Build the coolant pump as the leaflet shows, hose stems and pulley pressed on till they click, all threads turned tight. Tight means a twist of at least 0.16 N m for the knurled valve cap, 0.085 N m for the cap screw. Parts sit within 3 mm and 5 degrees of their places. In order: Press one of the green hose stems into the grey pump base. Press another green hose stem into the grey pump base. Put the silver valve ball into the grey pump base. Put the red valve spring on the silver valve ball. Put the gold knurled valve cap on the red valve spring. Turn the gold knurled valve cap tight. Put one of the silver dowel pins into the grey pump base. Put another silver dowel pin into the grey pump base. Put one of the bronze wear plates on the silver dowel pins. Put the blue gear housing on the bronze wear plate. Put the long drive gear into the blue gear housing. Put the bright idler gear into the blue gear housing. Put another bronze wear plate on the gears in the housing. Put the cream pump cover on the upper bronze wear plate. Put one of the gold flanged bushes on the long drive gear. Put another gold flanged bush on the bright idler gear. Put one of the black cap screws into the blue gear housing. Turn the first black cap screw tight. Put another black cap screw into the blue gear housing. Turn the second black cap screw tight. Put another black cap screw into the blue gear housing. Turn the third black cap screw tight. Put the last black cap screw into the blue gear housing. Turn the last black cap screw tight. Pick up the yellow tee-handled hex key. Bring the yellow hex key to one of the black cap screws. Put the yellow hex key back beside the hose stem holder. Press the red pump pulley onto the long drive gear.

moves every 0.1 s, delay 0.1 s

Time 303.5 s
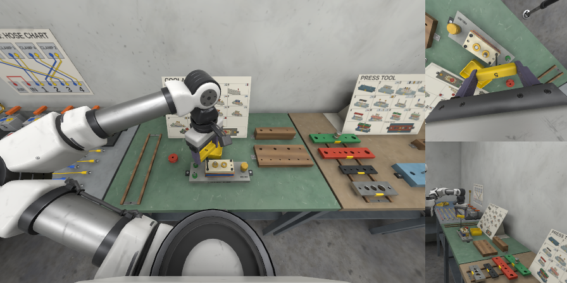C549 R496596320501600501425501434079e418552274 E500549

R500501500500544500500e499509505
R500500500500527499500e501494497
R500500500500510499500
hold
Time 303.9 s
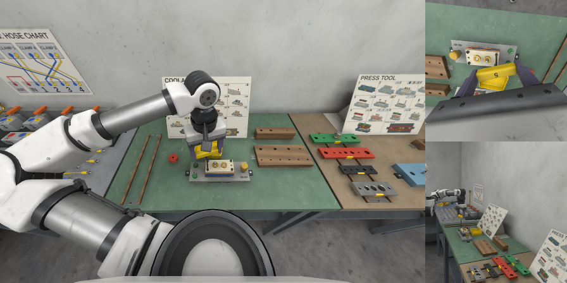C549 R496597320502600500405502469079e417554275 E500549

hold
R500500500500514500500
R500500500500526500500e500506504
R500500500500520500500
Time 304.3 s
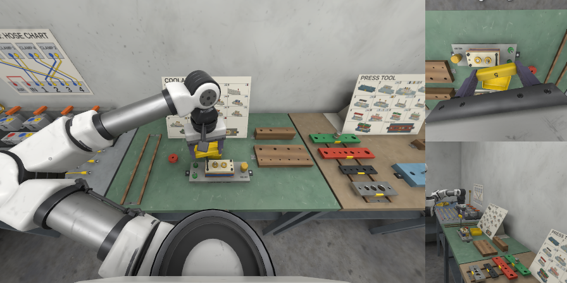C549 R496597320501600500401501488079e417555276 E500549

R500500500500508500500
R500500500500503500500
hold
hold
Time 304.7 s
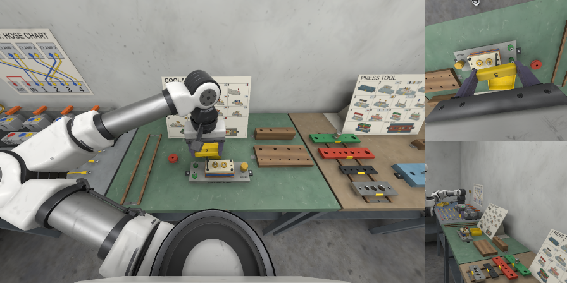C549 R496597320502600500400502494079e417555276 E500549

R500499500500498500500
R500498500500495500500e501493497
R500496500500494500500
R500494500500495500500
